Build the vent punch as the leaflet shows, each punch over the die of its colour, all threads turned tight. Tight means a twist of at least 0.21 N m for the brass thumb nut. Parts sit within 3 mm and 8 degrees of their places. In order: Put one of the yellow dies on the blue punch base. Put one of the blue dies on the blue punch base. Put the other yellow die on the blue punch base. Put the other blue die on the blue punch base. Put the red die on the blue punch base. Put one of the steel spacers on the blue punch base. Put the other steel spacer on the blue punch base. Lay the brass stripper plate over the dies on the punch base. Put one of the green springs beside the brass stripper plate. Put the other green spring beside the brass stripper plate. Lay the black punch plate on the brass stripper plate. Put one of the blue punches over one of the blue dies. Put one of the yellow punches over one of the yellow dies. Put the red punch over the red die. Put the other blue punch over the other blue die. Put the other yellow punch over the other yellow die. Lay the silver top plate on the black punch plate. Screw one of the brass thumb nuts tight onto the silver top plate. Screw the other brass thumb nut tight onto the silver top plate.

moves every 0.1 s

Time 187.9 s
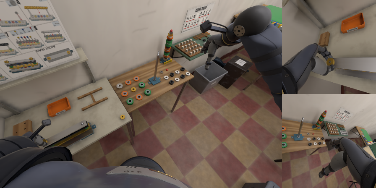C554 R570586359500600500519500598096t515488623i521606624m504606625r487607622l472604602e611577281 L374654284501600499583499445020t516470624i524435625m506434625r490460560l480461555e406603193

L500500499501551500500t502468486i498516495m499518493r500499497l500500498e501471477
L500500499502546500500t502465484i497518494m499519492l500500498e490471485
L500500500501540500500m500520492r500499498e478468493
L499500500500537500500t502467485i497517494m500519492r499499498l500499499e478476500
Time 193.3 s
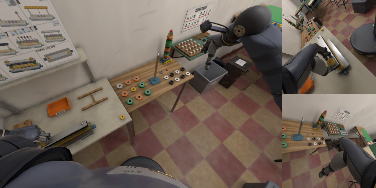C554 R570586359500600500519500598096t515488623i521606624m504606625r487607622l472604602e611577281 L373654284500600500407500464020t515471624i524435625m505436625r490460562l479461556e384598210

L501500500500527500500t505463483i497519493m500518492r500500497l500500498
L501500499500528500500t503462482i498521493r500499497l500500498
L500499498500529500500t500463483i498521493m500515493l500500498
L500499498499529500500t497464484i498520493m500513494r500499498l500499498
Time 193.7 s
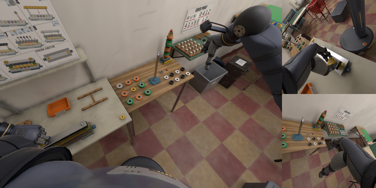C554 R570586359500600500519500598096t515488623i521606624m504606625r487607622l472604602e611577280 L373654285500600501400500504018t523470624i523433626m505440624r490459558l479460553e377594218

L500500497499528500500t494467486i499519494m500511495
L500500496499527500500t490471487i500518494m500508496r499499499l500499499
L500500496499527500500t487475489i500517495m501505497r499499499l500499499
L500499496499523500500t485478491i498515495e489488513
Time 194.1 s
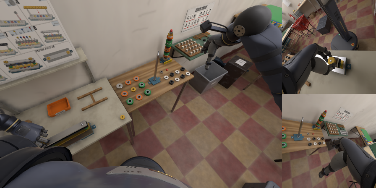C554 R570586359500600500519500598096t515488623i521606624m504606625r487607622l472604602e611577280 L373654285500600500409500541016t525468623i524432626m504442624r490458557l478459552e371590225

L500499495500514500500t484480492i498517494m502503498r500499499l500499499e493490506
L500499495t483480492e498496501
Lt482479491i498519494
Lt483475489i497520494m501505497r500499500
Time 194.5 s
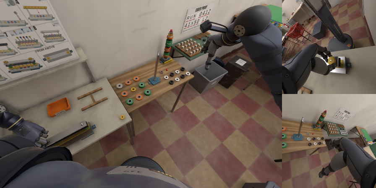C554 R570586359500600500519500598096t515488623i521606624m504606625r487607622l472604602e611577280 L373654285500600501414499551017t525469623i524431625m505442624r490457556l478458551e370588227

Lt491483494i498513496m501503498
Lt497496499i500503499m500501499r500501500
Lt501501500i500499500m500499500r500501500
Lt500502500i500498500m500497500
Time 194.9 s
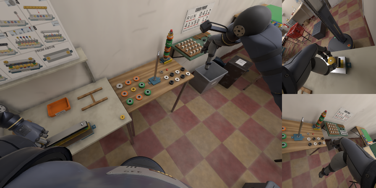C554 R570586359500600500519500598096t515488623i521606624m504606625r487607622l472604602e611577280 L373654285500600501414499551020t526470624i524430625m504441624r490458556l478458551e369588227

L499499495499501500500t499503500i500497500m500496500
Lt498506500i500495500m501491501r500500501l500500501
Lt493508501i500496500m501488501r500501504l500502504
Lt492505501i499500500m502488501r500501503l500501503
